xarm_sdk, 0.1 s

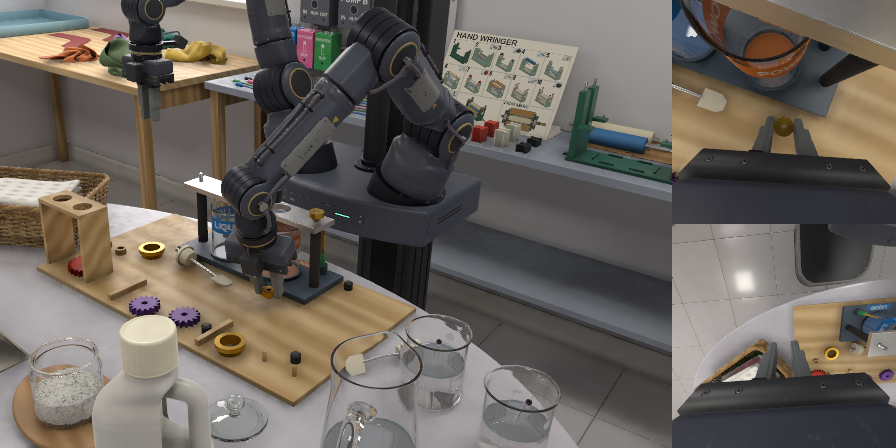R 326 -352 971, 0 0 -100, 0 100 0, 19. L 465 106 770, -33 -9 -94, -25 97 0, 27. Base. Camera 1292 822 1385, -75 -52 -41, -59 81 5
right.set_servo_cartesian([326.5, -351.9, 971.5, -179.9, -0.3, 179.9])
right.set_gripper_position(144)
left.set_servo_cartesian([465.1, 106.5, 770.4, -179.8, -19.8, -165.7])
left.set_gripper_position(207)
base.move(0.0, 0.0, 0.0)

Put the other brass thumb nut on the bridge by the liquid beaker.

right.set_servo_cartesian([326.0, -352.2, 971.5, -179.9, -0.3, 179.9])
left.set_servo_cartesian([459.1, 86.7, 818.6, -179.9, -19.9, -167.0])
left.set_gripper_position(0)
base.move(-0.2, -0.1, 0.0)
